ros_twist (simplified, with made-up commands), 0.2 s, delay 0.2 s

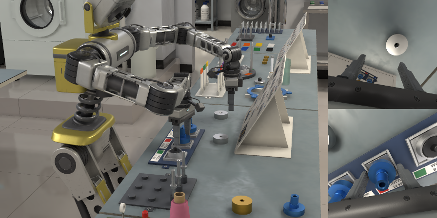R 320 3 857, 0 -1 -100, -25 -97 1, 66. L 441 323 887, 0 0 -100, -21 98 0, 76. Base. Camera 768 -1701 1567, -27 91 -32, 96 28 -2

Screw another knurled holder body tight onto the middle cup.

right_twist: {linear: {x: 0.000, y: 0.000, z: 0.000}, angular: {x: 0.00, y: 0.01, z: 2.08}}
right_gripper: {position: 0.066}
left_twist: {linear: {x: 0.000, y: 0.000, z: 0.000}, angular: {x: 0.00, y: 0.00, z: 0.00}}
left_gripper: {position: 0.076}
cmd_vel: {linear: {x: 0.000, y: 0.000}, angular: {z: 0.00}}
